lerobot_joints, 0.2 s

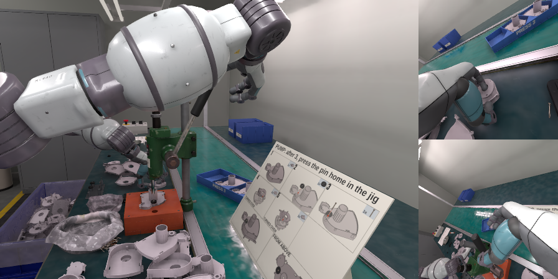R joints 133 29 -61 34 120 -93 28, 944 -224 1202, -45 79 -42, 88 31 -35, 85, tips 21 5 153, 30 110 154, 6 111 154. L joints 109 50 -82 111 41 -87 88, 784 217 762, 0 -1 -100, -90 -45 0, 20, tips 24 -29 133, 26 -86 135, 9 -54 90. Torso joints 283. Base. Camera 724 -904 1231, 26 94 -23, 96 -27 1
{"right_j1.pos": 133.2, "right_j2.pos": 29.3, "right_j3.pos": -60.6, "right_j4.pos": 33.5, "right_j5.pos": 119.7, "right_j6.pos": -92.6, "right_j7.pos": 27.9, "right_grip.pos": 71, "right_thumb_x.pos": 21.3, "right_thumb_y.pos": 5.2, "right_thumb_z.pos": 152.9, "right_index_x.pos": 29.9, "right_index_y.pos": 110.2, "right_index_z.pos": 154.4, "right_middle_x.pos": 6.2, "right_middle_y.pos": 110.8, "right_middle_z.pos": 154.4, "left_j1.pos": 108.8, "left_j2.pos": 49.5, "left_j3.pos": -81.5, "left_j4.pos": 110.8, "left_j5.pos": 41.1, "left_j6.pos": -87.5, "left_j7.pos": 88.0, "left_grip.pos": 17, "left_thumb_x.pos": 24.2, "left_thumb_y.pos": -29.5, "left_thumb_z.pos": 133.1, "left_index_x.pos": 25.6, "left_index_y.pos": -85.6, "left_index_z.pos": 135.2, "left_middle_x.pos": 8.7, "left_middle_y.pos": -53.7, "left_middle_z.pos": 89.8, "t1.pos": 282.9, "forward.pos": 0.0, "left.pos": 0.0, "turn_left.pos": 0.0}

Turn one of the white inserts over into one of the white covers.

{"right_j1.pos": 133.2, "right_j2.pos": 29.3, "right_j3.pos": -60.6, "right_j4.pos": 33.5, "right_j5.pos": 119.7, "right_j6.pos": -92.6, "right_j7.pos": 27.9, "right_grip.pos": 71, "right_thumb_x.pos": 21.4, "right_thumb_y.pos": 5.4, "right_thumb_z.pos": 152.9, "right_index_x.pos": 29.8, "right_index_y.pos": 110.1, "right_index_z.pos": 154.3, "right_middle_x.pos": 6.3, "right_middle_y.pos": 110.7, "right_middle_z.pos": 154.4, "left_j1.pos": 108.8, "left_j2.pos": 49.5, "left_j3.pos": -81.5, "left_j4.pos": 110.8, "left_j5.pos": 41.1, "left_j6.pos": -87.5, "left_j7.pos": 88.0, "left_grip.pos": 4, "left_thumb_x.pos": 25.1, "left_thumb_y.pos": -41.6, "left_thumb_z.pos": 129.1, "left_index_x.pos": 27.4, "left_index_y.pos": -72.0, "left_index_z.pos": 130.3, "left_middle_x.pos": 8.7, "left_middle_y.pos": -53.7, "left_middle_z.pos": 85.9, "t1.pos": 282.9, "forward.pos": 0.0, "left.pos": 0.0, "turn_left.pos": 0.0}
